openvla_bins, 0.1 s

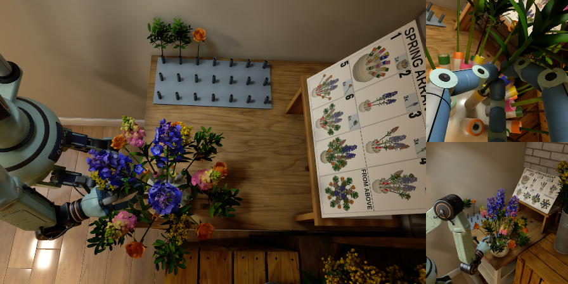R -212 125 761, 92 -38 8, 37 82 -43, 8, tips 0 -7 144, 12 6 146, -13 8 147. Base. Camera 955, 4 -32 -95

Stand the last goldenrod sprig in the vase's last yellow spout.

128 128 128 128 128 128 12 128 125 130 128 128 128 128 128 128 128 128 128
